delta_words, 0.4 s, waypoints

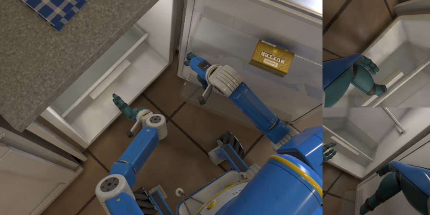R 128 1329 428, 0 100 0, -54 0 84, 96, tips 15 -12 123, 21 106 124, 4 106 125. L -164 1497 389, -72 -5 69, 4 -100 -3, 46, tips 15 -16 125, 21 -77 126, 4 -78 125. Camera 1687, 0 97 23, 100 0 0

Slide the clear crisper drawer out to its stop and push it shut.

R right 0 tipaway 0 L right 49 up 32 near 46 tipaway 0 open 1t500500500i500500500m500500500
